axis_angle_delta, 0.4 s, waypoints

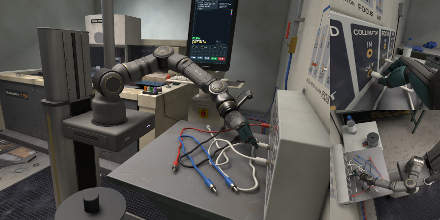R 623 -46 56, 67 -8 -74, 4 -99 15, 0, tips 14 33 105, 14 48 106, 5 36 56. Base. Camera 633 -671 318, -41 87 -28, 90 44 3

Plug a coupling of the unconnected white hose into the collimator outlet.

position: -0.1 0.1 0.1; rotation: -0.42 -0.29 0.86 0.1; gripper: 0.6; thumb: -0.1 -0.8 0.0; index: -0.1 0.4 -0.1; middle: 0.0 0.1 0.6
base: 0.0 0.0 0.0
